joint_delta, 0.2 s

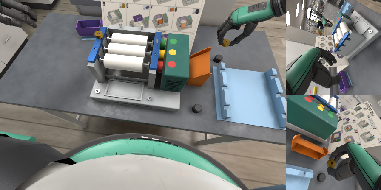R joints 85 61 -82 88 114 -64 -56, 525 -239 949, 1 -1 -100, 26 97 -1, 18, tips 15 30 124, 24 65 126, 6 63 125, -10 42 56, -22 41 51. L joints 80 111 -72 112 142 -61 -101, 391 404 1061, 48 -7 -87, -13 98 -15, 37, tips 15 -21 124, 23 -73 126, 6 -73 125, -10 -40 66, -22 -39 60. Torso joints 268. Base. Head 9 60. Camera 106 10 1299, 41 8 -91, 15 -99 -2

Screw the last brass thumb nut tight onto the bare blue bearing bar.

R546481483568479514600485t502520493i499489497m500491496r500500500l501500500 L500500500500500500500501t500500500i500500500m500499500r500500500l500500500 B500500500
